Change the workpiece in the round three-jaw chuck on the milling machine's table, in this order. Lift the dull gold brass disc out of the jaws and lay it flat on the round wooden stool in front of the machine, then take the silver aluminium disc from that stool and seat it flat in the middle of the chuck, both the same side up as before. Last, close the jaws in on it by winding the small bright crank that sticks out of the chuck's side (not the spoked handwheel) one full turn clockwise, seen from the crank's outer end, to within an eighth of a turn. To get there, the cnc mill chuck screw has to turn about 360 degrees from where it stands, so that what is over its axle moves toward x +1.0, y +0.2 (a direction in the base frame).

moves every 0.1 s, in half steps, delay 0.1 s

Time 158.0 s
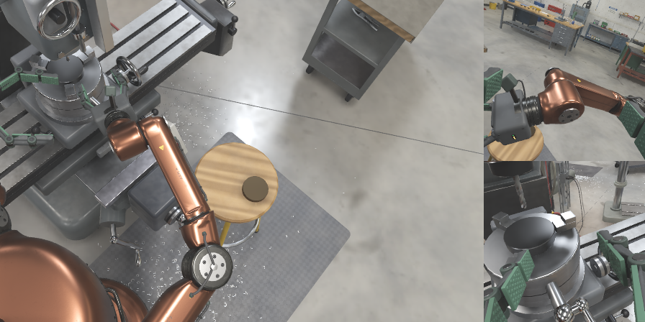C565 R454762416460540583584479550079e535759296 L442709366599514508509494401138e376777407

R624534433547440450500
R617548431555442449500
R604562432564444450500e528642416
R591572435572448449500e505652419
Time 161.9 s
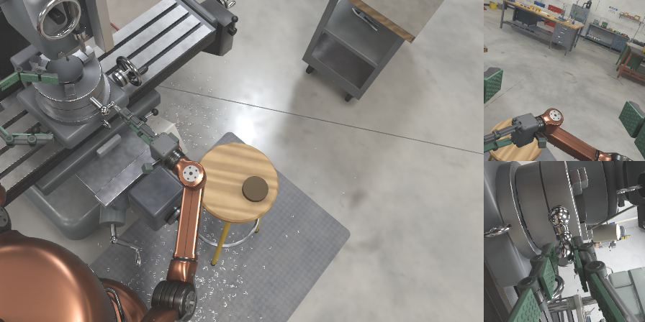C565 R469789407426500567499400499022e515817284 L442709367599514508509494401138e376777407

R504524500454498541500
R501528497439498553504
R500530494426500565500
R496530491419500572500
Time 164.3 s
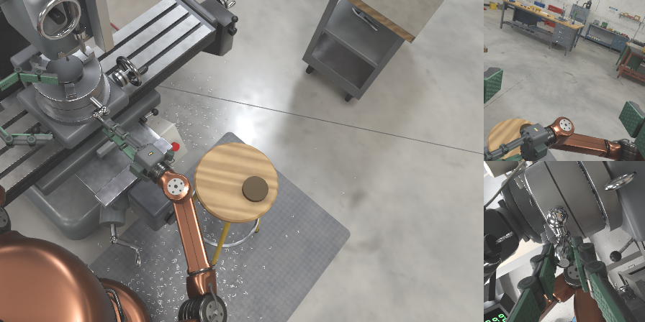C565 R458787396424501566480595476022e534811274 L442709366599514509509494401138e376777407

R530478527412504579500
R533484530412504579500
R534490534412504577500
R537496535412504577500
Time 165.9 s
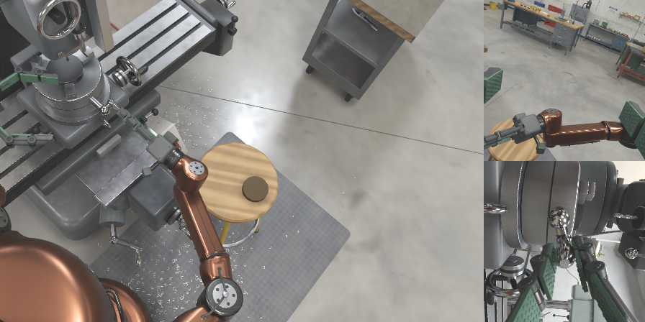C565 R468787407425498566479406474022e543789281 L442709366599514509509494401138e376777407

R508528505473500519500
hold
hold
hold
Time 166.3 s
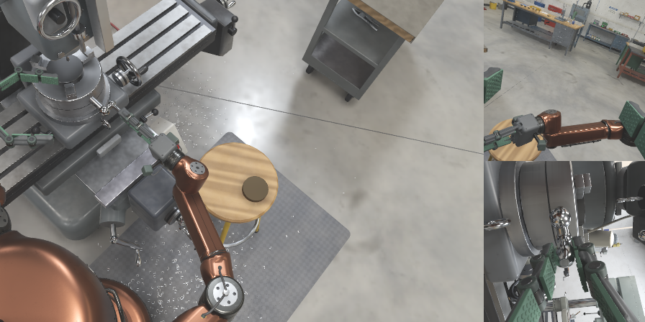C565 R469789407425499566491401489022e544787281 L442709366599514509509494401138e376777407

R506516504
hold
R506516504500500496523
hold
hold
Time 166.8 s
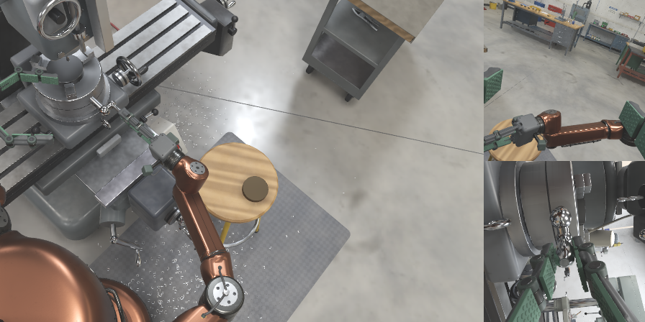C565 R469789407425500566491401489025e544787281 L442709366599514509509494401138e376777407

R504506505500500500500
hold
hold
R511504496
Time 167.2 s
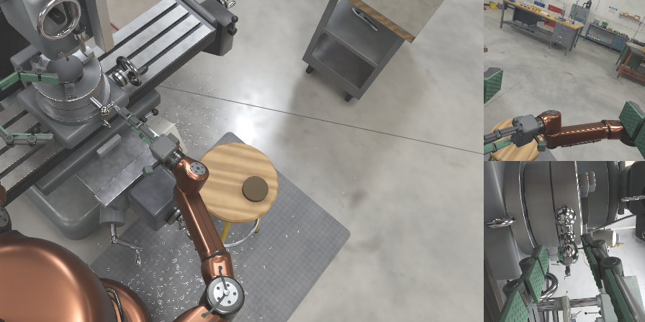C565 R469790407425500567490401489045e544787281 L442709367599514508509494401138e376777407

R529504480
R551504461
R572504442
R580504435
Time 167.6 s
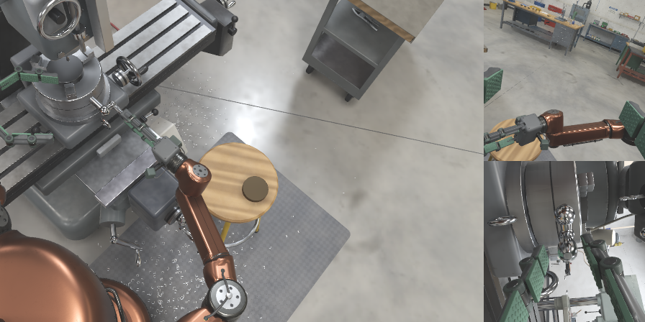C565 R472790404426500567490401489045e547787278 L442709367599514508509494401138e376777407

R573506440
R556506455
R534506476
hold
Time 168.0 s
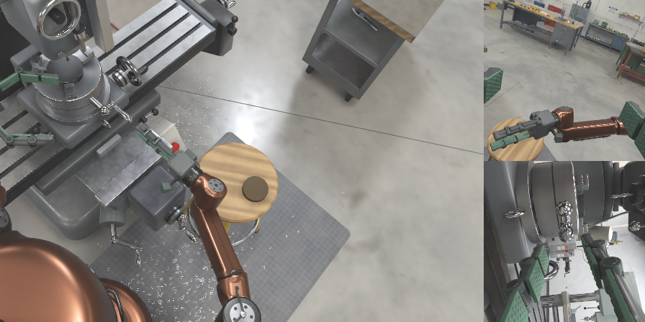C565 R483790394426500567490401489045e555786267 L443709366599514508509494401138e376777407

hold
hold
hold
hold
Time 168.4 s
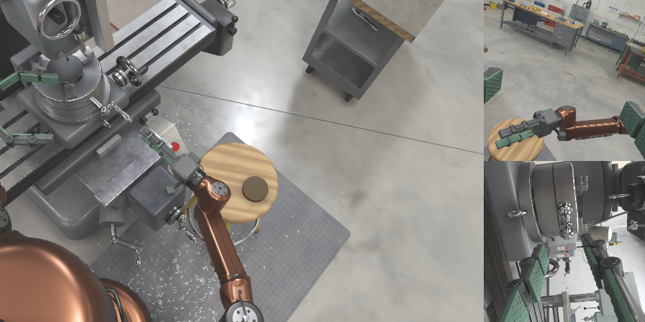C565 R485790393425500567490401489045e556785266 L442709366599514508509494401138e376777407

hold
hold
R501506504
hold
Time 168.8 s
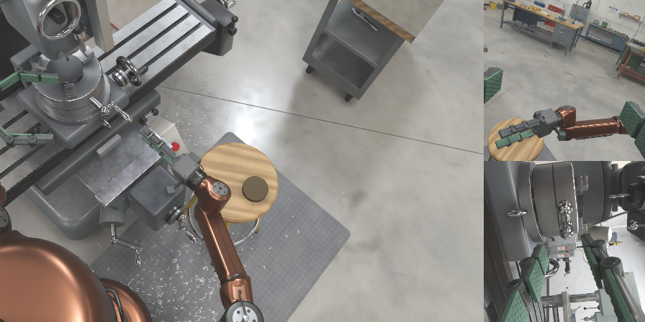C565 R485790393425500567490401489045e556785266 L443709366599514508509494401138e376777407

hold
hold
hold
hold
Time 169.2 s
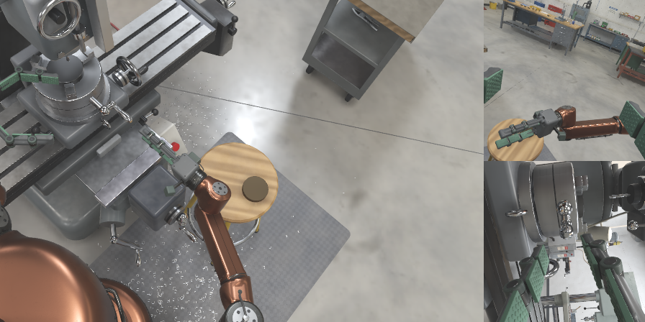C565 R485790393425500567490401489045e556785266 L443709366599514508509494401138e376777407

done
